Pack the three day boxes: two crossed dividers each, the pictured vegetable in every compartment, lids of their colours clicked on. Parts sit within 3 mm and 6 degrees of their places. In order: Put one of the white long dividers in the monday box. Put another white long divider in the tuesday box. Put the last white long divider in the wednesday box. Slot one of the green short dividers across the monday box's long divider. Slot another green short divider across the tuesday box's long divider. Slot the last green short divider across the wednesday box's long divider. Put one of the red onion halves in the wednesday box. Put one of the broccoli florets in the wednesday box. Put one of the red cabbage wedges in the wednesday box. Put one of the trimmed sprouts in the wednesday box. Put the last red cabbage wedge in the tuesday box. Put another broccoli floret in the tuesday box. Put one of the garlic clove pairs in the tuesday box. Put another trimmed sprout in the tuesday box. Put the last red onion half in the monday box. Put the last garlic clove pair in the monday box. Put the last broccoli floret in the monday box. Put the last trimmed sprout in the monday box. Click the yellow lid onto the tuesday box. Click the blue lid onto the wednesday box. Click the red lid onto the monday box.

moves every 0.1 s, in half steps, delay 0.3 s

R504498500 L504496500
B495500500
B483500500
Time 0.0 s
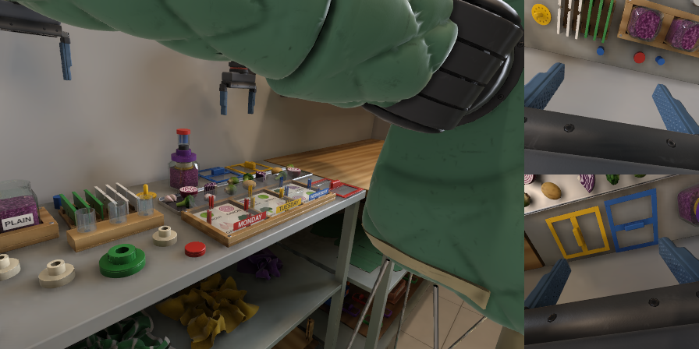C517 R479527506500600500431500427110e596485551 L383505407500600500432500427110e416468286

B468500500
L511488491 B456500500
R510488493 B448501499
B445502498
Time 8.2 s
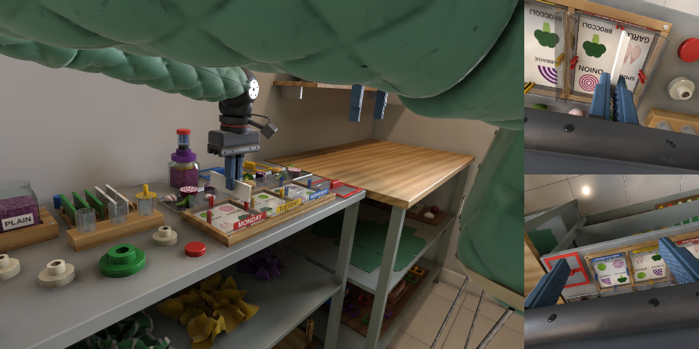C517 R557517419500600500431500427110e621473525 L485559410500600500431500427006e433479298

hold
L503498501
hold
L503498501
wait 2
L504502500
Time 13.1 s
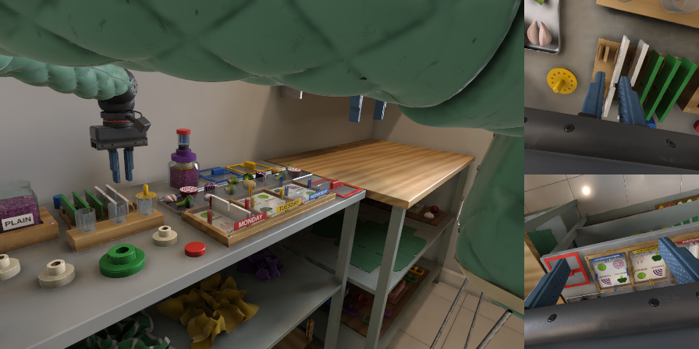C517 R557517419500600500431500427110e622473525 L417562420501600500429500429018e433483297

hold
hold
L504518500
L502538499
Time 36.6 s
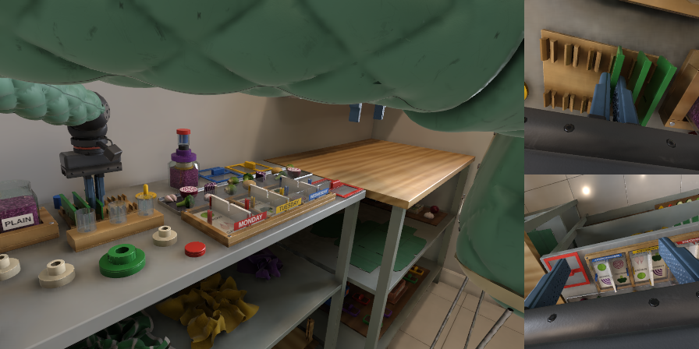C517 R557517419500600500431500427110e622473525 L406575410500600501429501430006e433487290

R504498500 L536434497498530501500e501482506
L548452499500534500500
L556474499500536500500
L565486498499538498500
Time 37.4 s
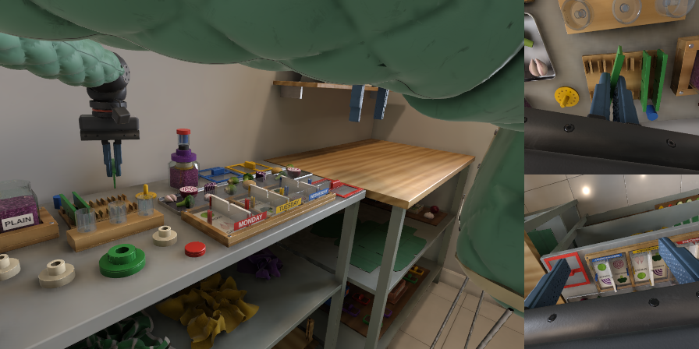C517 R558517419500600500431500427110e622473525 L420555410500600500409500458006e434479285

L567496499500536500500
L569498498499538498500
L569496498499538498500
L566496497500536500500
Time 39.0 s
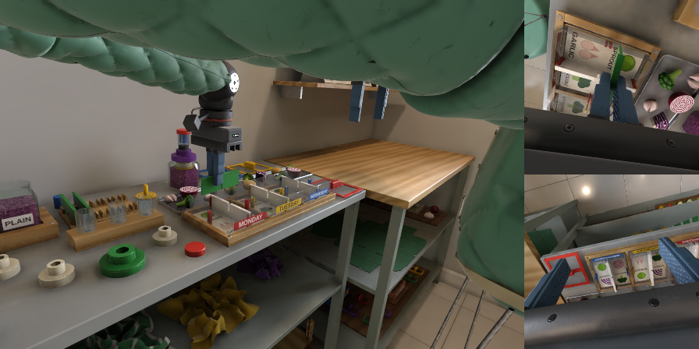C517 R557517419500600500431500427110e622473525 L476556409500600500422500563006e433478292

hold
hold
L503498503
L503500503
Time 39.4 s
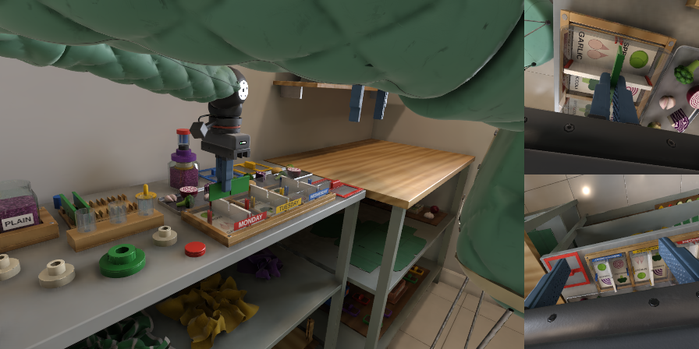C517 R557517419500600500431500427110e622473525 L480559408500600500427500569006e433479294

L505502502
L504506500
L502520499
L502534499
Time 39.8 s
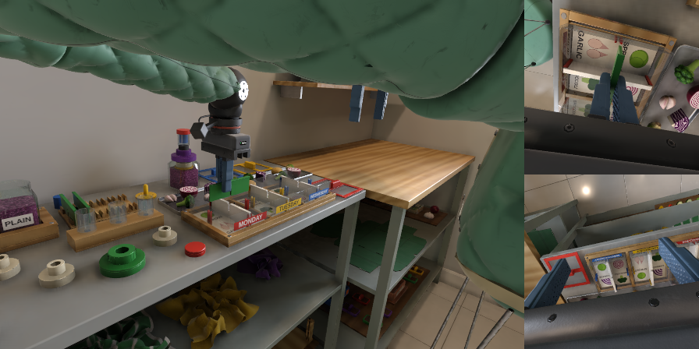C517 R558517419500600500431500427110e622473525 L480560409500600500427500568006e433479294

L502534499
L504532500499502503500
L506528504
L507526506
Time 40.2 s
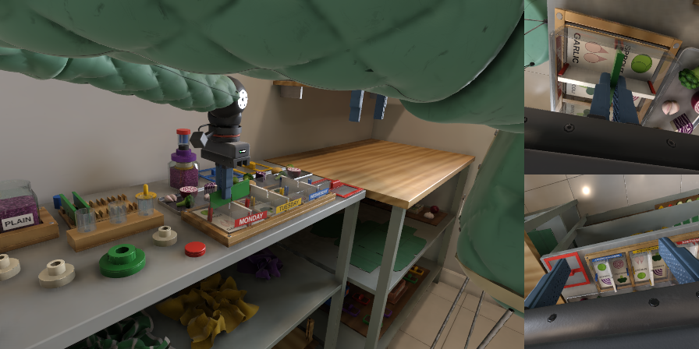C517 R558517419500600500431500427110e622473525 L480564409501600501427500568006e433481295

L509526505
L510526502
L509526505
L509528505
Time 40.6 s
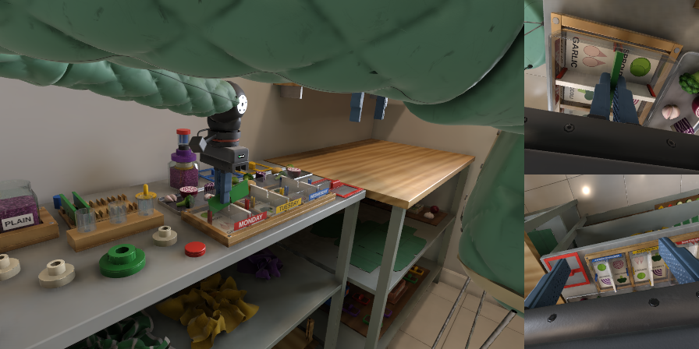C517 R558517419500600500431500427110e622474525 L479566408499600501427499569006e433483295

L509532505
L511538504
L511544504
L511550504e498520521
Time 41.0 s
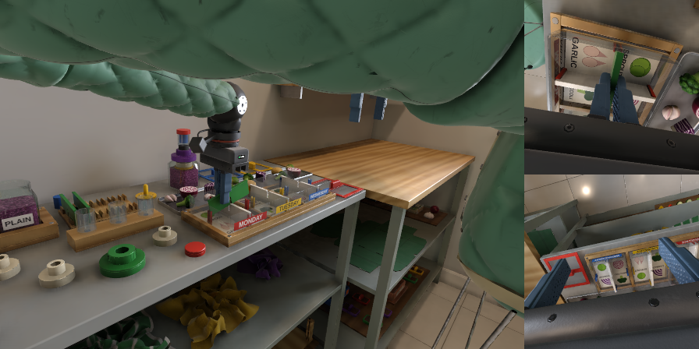C517 R558517419500600500431500427110e622474525 L479566408499600500427499569006e433483295

L511550504
R501500502 L501498502500500500500
hold
L502486499
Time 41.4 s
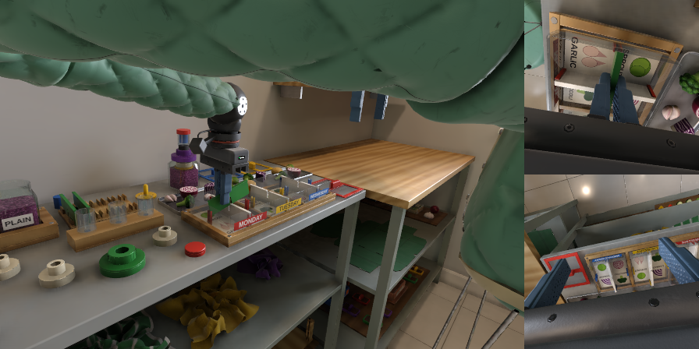C517 R558517419500600500431500427110e622474526 L479567408499600501427499569006e433483295

hold
hold
L503472497500500500500
L502452499497500499500
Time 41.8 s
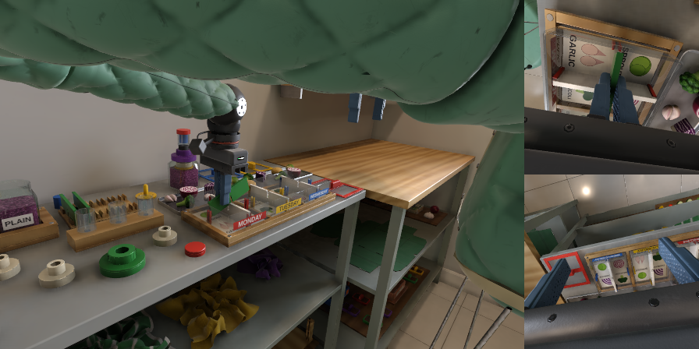C517 R557517420501600500431500427110e622474525 L479567409499600501427499569006e433483295

L503448501
L504462500
L503476501
hold
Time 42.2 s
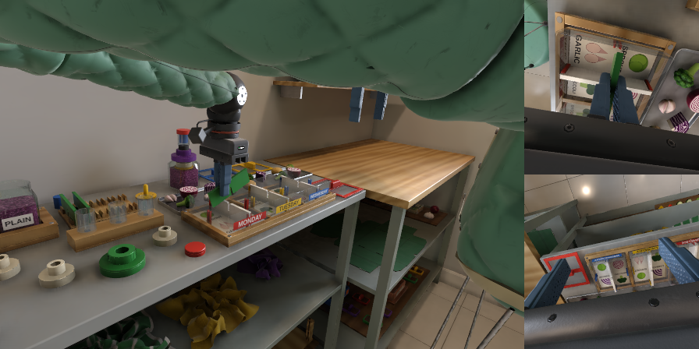C517 R557517419500600500431500427110e622473525 L479561408500600500427500569006e433481294

hold
hold
hold
hold
R504498500 L504500498
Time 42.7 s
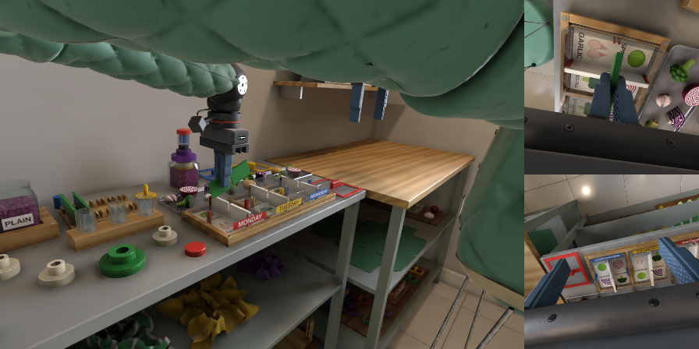C517 R557517419500600500431500427110e622473525 L479557409500600500427500569006e433479294

hold
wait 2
L486488502495500504500e499486512
L462480504491500508500
L435484507490500511500
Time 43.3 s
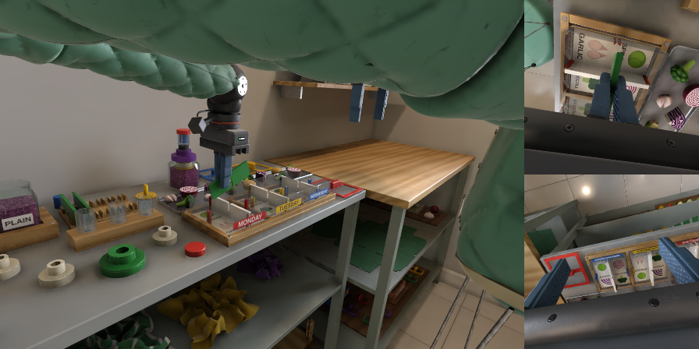C517 R558517419500600500431500427110e622473525 L479557408500600500427500569006e433479294

L414492509488502512500
L403496512488502512500
L403496512490500511500e499492522
L403496512490500513500e499492529
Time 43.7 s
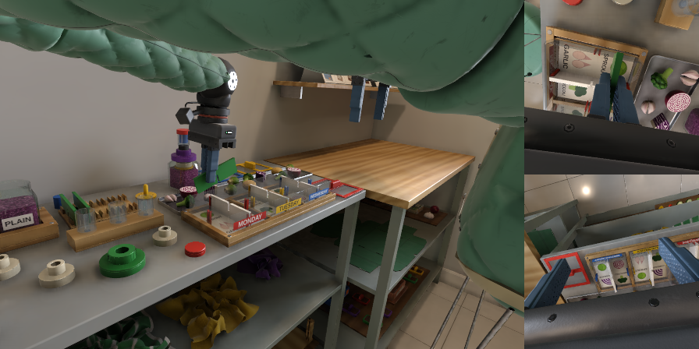C517 R558517419500600500431500427110e622473525 L468555409494600494428500569006e433476295

L403494512489502514500e498494531
L401494513488502512500e499496538
L401494513490502511500e500494539
L400496511490502513500
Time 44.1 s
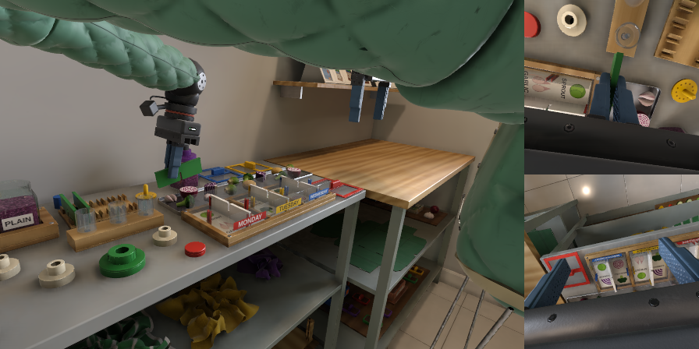C517 R557517419500600500431500427110e622473525 L446555412486598485428500569006e433474298

L401498513490500513500
L409512512492500508500
L418528512497502503500
L440552509e497528534
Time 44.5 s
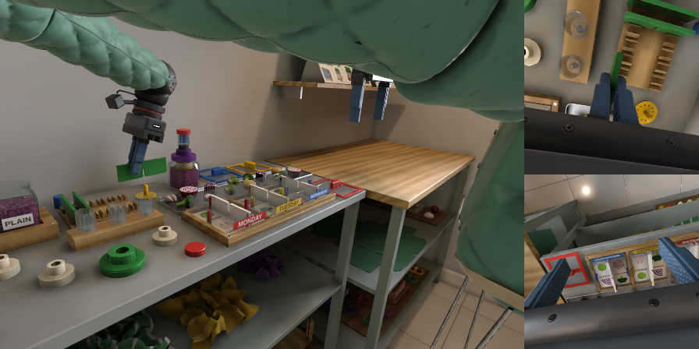C517 R558517419500600500431500427110e622473525 L426554414479595478429500570006e433472303

L467568506e497534534
L488566503e498536529
L501554502
L502538499
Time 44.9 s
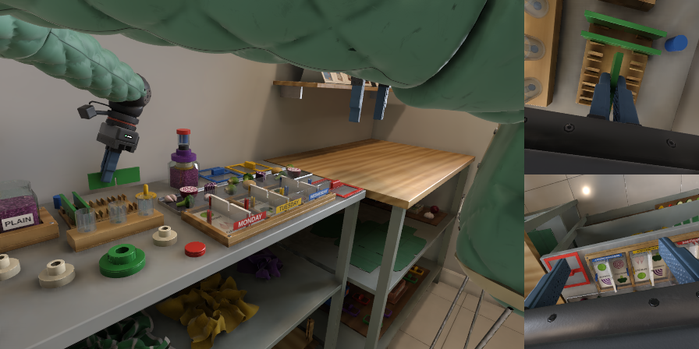C517 R557517419500600500431500427110e622473525 L408563417476594475429501570006e433475308

L502522499
L504508500
hold
hold
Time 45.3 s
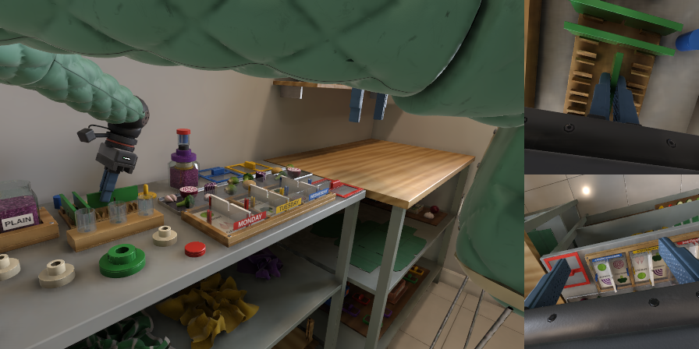C517 R558517419500600500431500427110e622473525 L406574417476594475429500571006e433481311

hold
L502496499
hold
L502494499
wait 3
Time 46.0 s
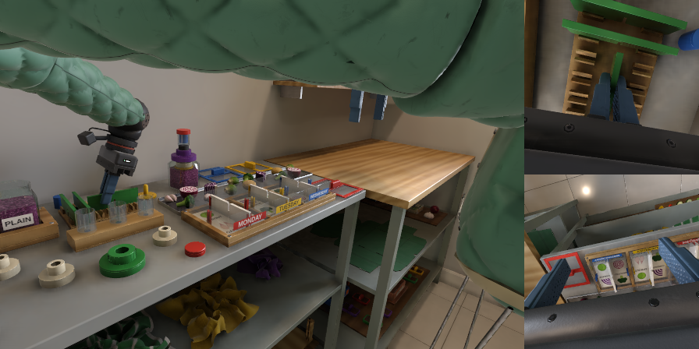C517 R558517419500600500431500427110e622473525 L407575417476594475429500571006e433481311

L502496499501500502510
L502496499501500502504
hold
hold
L504496500504500494500
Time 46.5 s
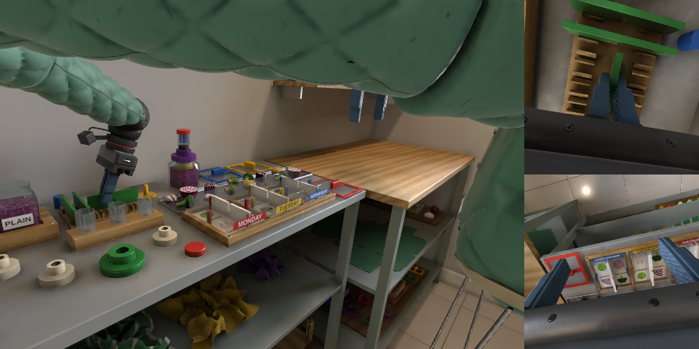C517 R558517419500600500431500427110e622473525 L406575417475594476429500571007e433481311

L505498502513500485500
L505498502520500480500
L505496502523500479500
L506496504523500479500e499522474
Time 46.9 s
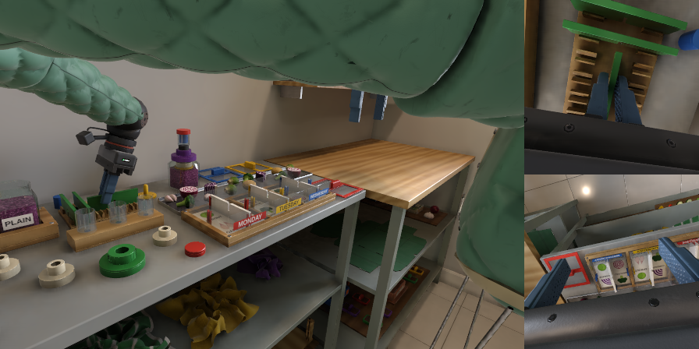C517 R558517419500600500431500427110e622473525 L407575417477594477429500571010e432482310

L506494504523500477500
L506494504518502481500
L504498500
hold
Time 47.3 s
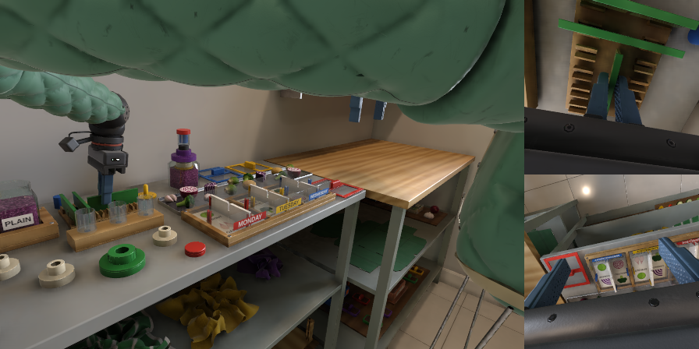C517 R557517419500600500431500427110e622473525 L407575418494600494429500571010e432485301

hold
hold
hold
hold
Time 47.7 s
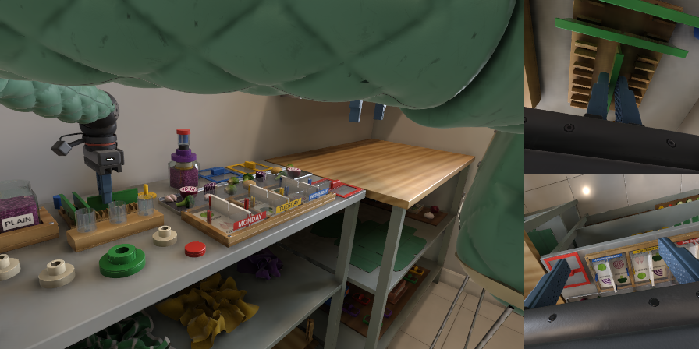C517 R558517419500600500431500427110e622473525 L408575418500600500430500571010e432487298

hold
hold
hold
hold
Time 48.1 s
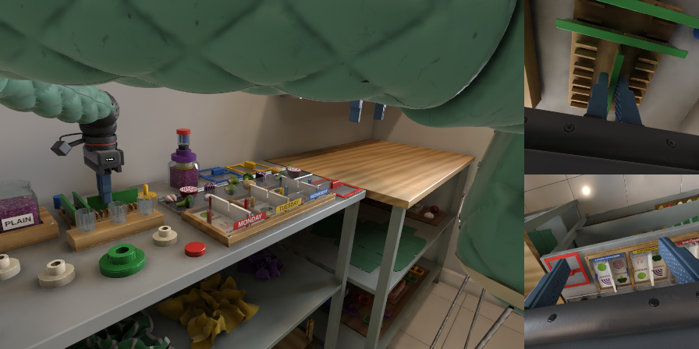C517 R558517419500600500431500427110e622473525 L408575418500600500430500571010e432487297

hold
L502496499500500500490
hold
hold
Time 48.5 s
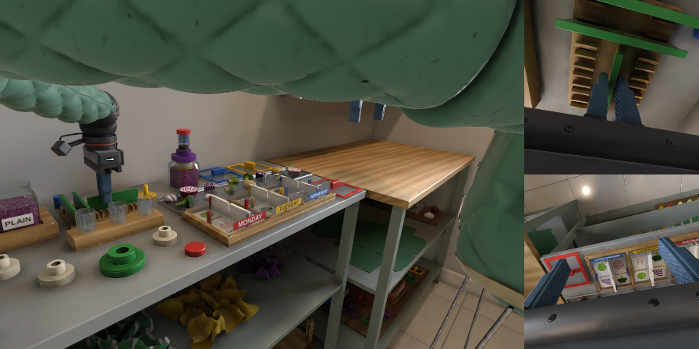C517 R558517419500600500431500427110e622473525 L408575418500600500430500571010e432487297

hold
L504486500
L504462500
L509434500e501478506
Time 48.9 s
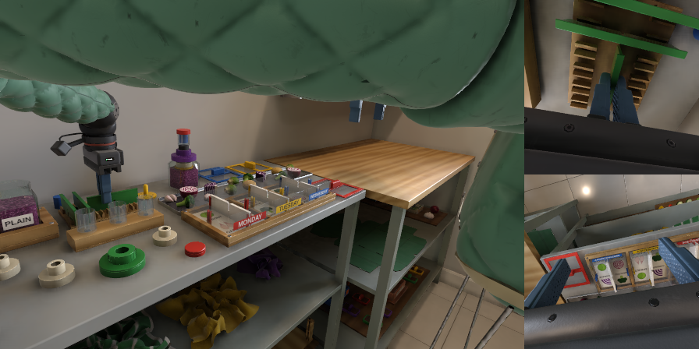C517 R558517419500600500431500427110e622473525 L407575418500600500430500571006e432487297

L523410497500498500500e502466499
L547416492e502470495
L576444489e501484493
L597472488e501492493
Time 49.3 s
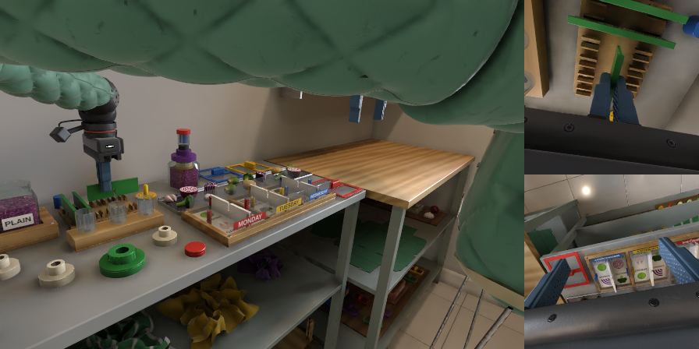C517 R557517419501600500431500427110e622473525 L408567418500600500430500571006e433484296

L605490486500498500500e501496497
L610496487
L612496486499498498500
L612498486
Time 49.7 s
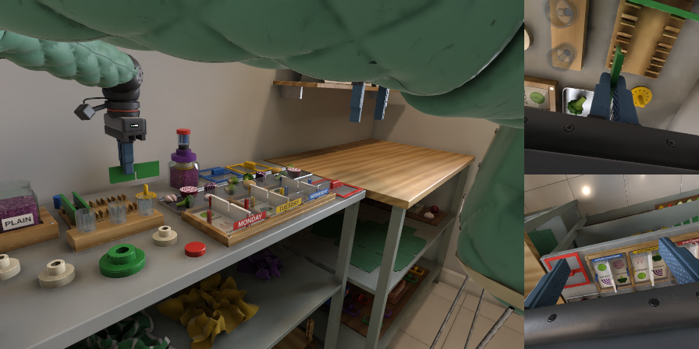C517 R558517419500600500431500427110e622473525 L423555416500600500429499571006e433479291

L610498487e499498512
L610498487
L612498486500498500500
L604502487
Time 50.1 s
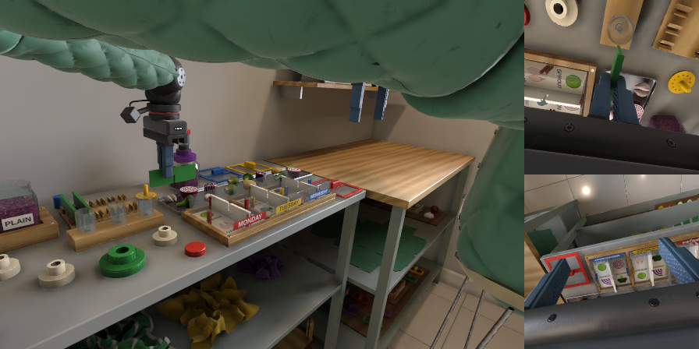C517 R558517419500600500431500427110e622473525 L449555413500600500428500569006e434478289

L591506488
L570512491499498498500e497504528
L543516494
L523514497
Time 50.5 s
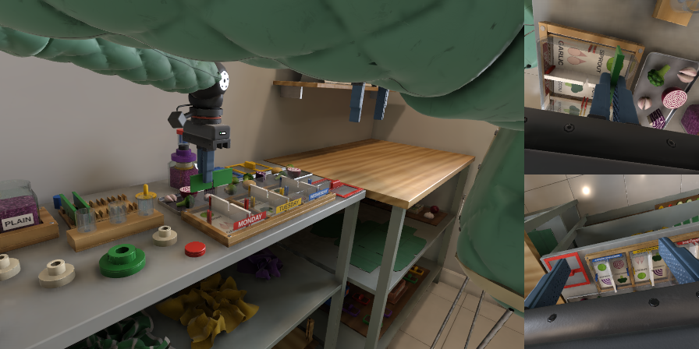C517 R558517419500600500431500427110e622473525 L469555410499600501427499569006e434478291

hold
L504500500
hold
hold
